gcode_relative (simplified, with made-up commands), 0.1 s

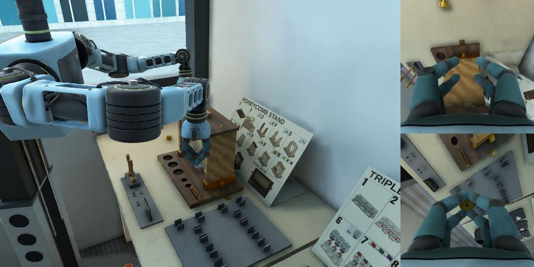R 455 -109 239, -1 -1 -100, 97 -24 -1, 0, tips 20 -2 130, 19 5 131, -19 3 130, -19 -4 130. L 482 352 220, 3 -17 -98, 98 20 0, 28, tips 19 22 131, 19 -22 131, -19 -22 131, -19 22 131. Base. Camera 360 -822 717, 13 87 -48, 99 -15 0

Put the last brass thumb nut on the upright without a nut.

T1 G91 G1 X17.4 Y17.1 Z16.7 A0.0 B0.1 C5.3 S0.2
T2 G91 G1 X0.0 Y0.0 Z0.0 A0.0 B0.0 C0.0 S28.1
